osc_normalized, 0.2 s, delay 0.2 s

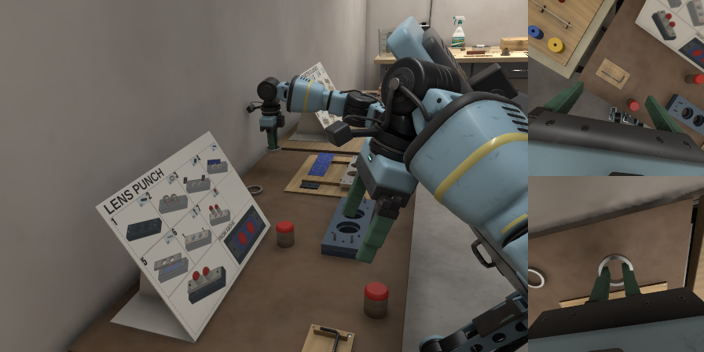R 579 -611 70, 0 -2 -100, -33 -94 2, 22. L 450 256 245, 34 -1 -94, -1 -100 1, 110. Base. Camera 554 757 556, 4 -92 -40, -100 -2 -7

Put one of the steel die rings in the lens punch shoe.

[-0.089, 0.255, 0.005, 0.006, 0.020, 0.001, 0.55, 0.000, 0.000, 0.000, 0.000, 0.000, 0.000, -1.00, 0.000, 0.000, 0.000]
